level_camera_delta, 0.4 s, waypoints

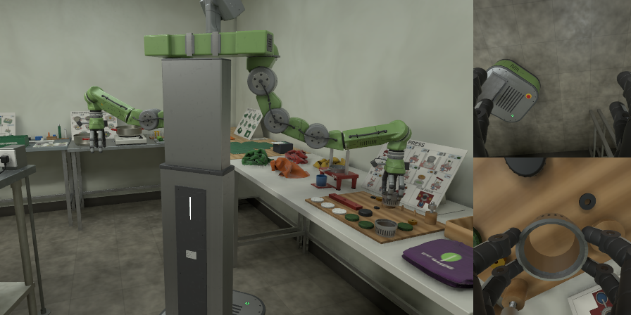R 627 437 1326, 0 100 0, 17 0 99, 59, tips 19 -38 146, 18 37 146, -18 38 146, -18 -38 146. L -676 327 1676, 0 100 0, -24 0 97, 126, tips 18 74 147, 18 -74 147, -18 -74 147, -18 74 147. Base. Camera 530, 0 22 98, 100 -1 0

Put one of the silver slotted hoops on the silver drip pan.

R475426623501460501485t500512498i500481496m500482497r500519496 L500501501500500500500 B500500500
